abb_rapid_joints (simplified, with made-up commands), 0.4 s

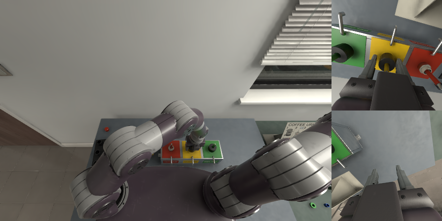R joints 65 19 49 107 2 5 -51, 178 -439 983, 1 -1 -100, -28 -96 0, 52. L joints -53 51 33 72 1 25 -125, 317 -156 924, -1 0 -100, -4 100 0, 55. Torso joints 871. Base. Head 0 55. Camera 14 -3 1736, 57 0 -82, 0 -100 0
T_ROB_R: MoveAbsJ [64.8,18.8,48.6,106.9,2.1,5.1,-50.9], v10, fine, tool0;
T_ROB_R: g_MoveTo 52.1;
T_ROB_L: MoveAbsJ [-53.1,50.6,32.7,72.1,1.0,24.8,-125.3], v10, fine, tool0;
T_ROB_L: g_MoveTo 55.0;
Set_torso [871.3];
Set_base [0.0,0.0,0.0];
Set_head [0.1,54.9];

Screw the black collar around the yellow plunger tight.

T_ROB_L: MoveAbsJ [-53.3,50.6,32.6,72.1,0.2,25.1,-72.3], v10, fine, tool0;
Set_base [0.1,0.1,0.0];
Set_head [0.2,55.0];
